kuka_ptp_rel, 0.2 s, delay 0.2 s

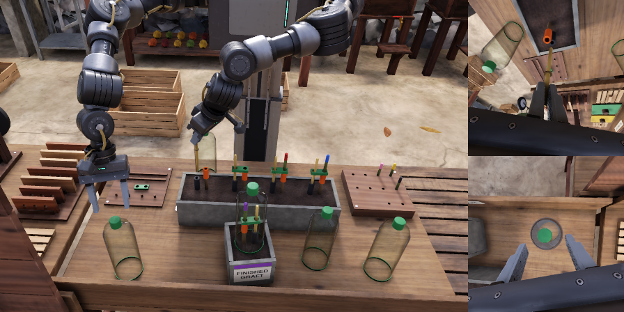R joints 94 24 -125 51 -45 18 -70, 746 -324 1032, 32 11 -94, 32 -95 0, 62. L joints 94 -10 -105 65 -54 27 56, 512 -154 1081, -21 -42 -88, 90 -44 0, 7. Torso joints 881. Base. Camera 1316 35 1689, -77 -8 -63, -11 99 2

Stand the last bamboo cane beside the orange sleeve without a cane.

R: PTP_REL {A1 -1.45, A2 -0.91, A3 -0.12, A4 -1.84, A5 1.31, A6 0.13, A7 -0.60}
R: GRIP(44.0)
L: PTP_REL {A1 -1.27, A2 -0.53, A3 -0.78, A4 -1.27, A5 0.63, A6 -0.28, A7 -0.79}
L: GRIP(4.4)
